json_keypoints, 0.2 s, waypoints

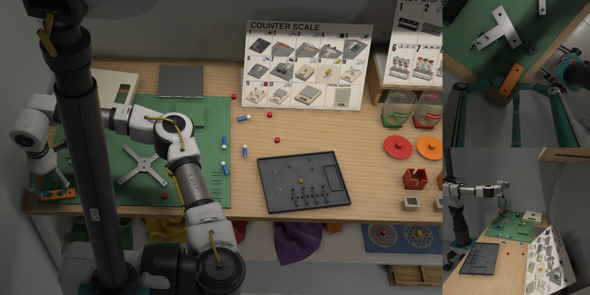R 410 286 847, -1 0 -100, -98 -21 0, 34, tips 0 -44 200, 12 7 200, -11 6 200. Base. Camera -349 -182 2161, 59 -1 -81, 5 -100 5
{"arm": {"points": [410.3, 285.9, 966.9, 435.9, 291.8, 846.8, 383.4, 280.5, 847.0], "thumb": [0.0, -43.6, 199.7], "index": [11.5, 6.7, 199.7], "middle": [-11.1, 6.5, 199.7]}, "base": [0.0, 0.0, 0.000]}

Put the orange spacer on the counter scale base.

{"arm": {"points": [410.2, 285.8, 962.9, 436.2, 291.7, 842.8, 383.0, 280.3, 843.1], "thumb": [0.0, -44.4, 199.7], "index": [11.7, 6.6, 199.7], "middle": [-11.0, 6.5, 199.6]}, "base": [0.0, 0.1, 0.000]}
